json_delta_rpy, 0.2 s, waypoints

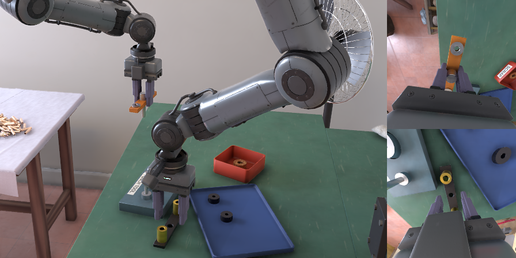R 165 -138 37, 0 0 -100, 1 -100 0, 46. L 524 72 146, 0 0 -100, 0 -100 0, 25. Base. Camera -756 -457 702, 87 26 -42, 30 -95 3

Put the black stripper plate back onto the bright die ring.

{"right": {"position": {"x": 0.0, "y": 0.0, "z": -18.0}, "rotation": {"roll": 0.1, "pitch": 0.0, "yaw": -0.1}}, "left": {"position": {"x": 0.3, "y": 0.0, "z": 1.3}, "rotation": {"roll": -0.1, "pitch": 0.0, "yaw": 0.1}, "grip": 0.16}}
